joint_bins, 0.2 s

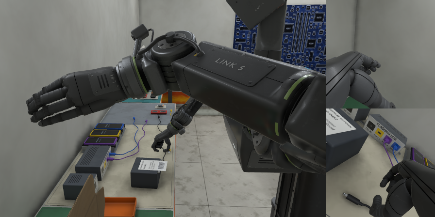R joints 72 95 -123 109 -9 -7 98, 347 -439 47, 5 11 -99, 100 4 5, 10, tips 14 24 90, 15 55 92, 5 37 62, -8 34 56, -18 33 50. L joints 9 108 22 138 61 -63 130, 464 274 541, 70 -44 -57, -63 -75 -19, 81, tips 13 10 103, 18 -89 104, 3 -89 105, -11 -90 102, -24 -88 86. Torso joints 816. Base. Camera 280 681 681, 5 -94 -34, -100 -5 -1

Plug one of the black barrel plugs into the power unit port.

112 125 141 123 134 134 120 31 128 128 128 128 128 128 128 128 128 128 128 128 128 128 128 128 128 128 128 128 128 128 255 128 128 128 128 128 128 128 128 128 128 128 128 128 128 128 128 128 128 128
